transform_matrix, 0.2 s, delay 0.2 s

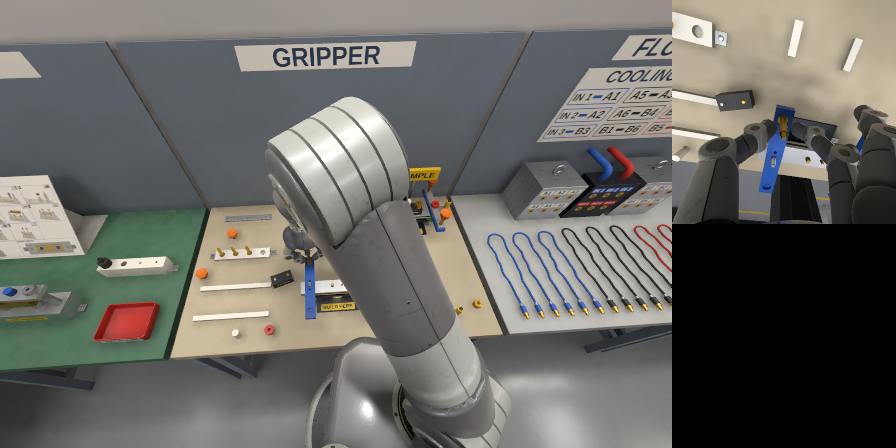R 411 324 985, 2 -3 -100, 40 -92 3, 19, tips 0 -23 176, 30 99 174, 0 20 179, -30 99 174. Base. Camera 13 169 1725, 59 10 -80, 17 -99 0
matrix: 0.917 0.399 0.016 0.411 0.400 -0.916 -0.027 0.324 0.003 0.031 -0.999 0.985; gripper: 0.019; thumb: 0.000 -0.023 0.176; index: 0.030 0.099 0.174; middle: 0.000 0.020 0.179; ring: -0.030 0.099 0.174
base: 0.000 0.000 0.000

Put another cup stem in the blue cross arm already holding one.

matrix: 0.917 0.399 0.016 0.411 0.399 -0.916 -0.027 0.323 0.003 0.031 -1.000 0.987; gripper: 0.025; thumb: 0.000 -0.026 0.176; index: 0.030 0.123 0.158; middle: 0.000 0.023 0.179; ring: -0.030 0.123 0.158
